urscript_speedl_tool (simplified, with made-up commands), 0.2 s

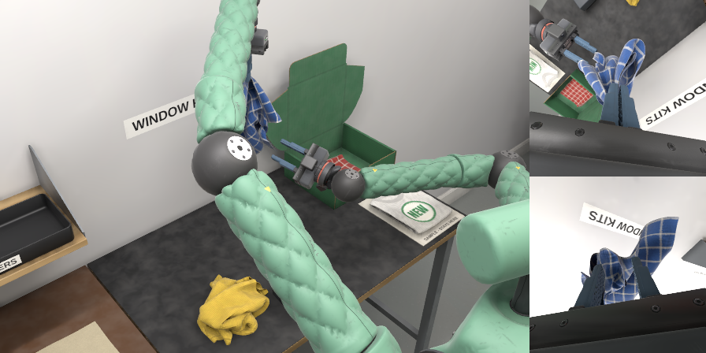R 30 896 1335, -84 -20 50, -51 61 -60, 39. L -59 673 1340, 0 100 0, -96 0 28, 2. Base. Camera 1223, -1 59 81, 100 2 0

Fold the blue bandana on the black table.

right: speedl(in_tool([0.001, -0.005, 0.062, 0.00, 0.00, 0.00]), a=5)
right: rq_move(171)
left: speedl(in_tool([0.000, 0.000, 0.000, 0.00, 0.00, 0.00]), a=5)
left: rq_move(255)
set_base([0.000, 0.000, 0.00])
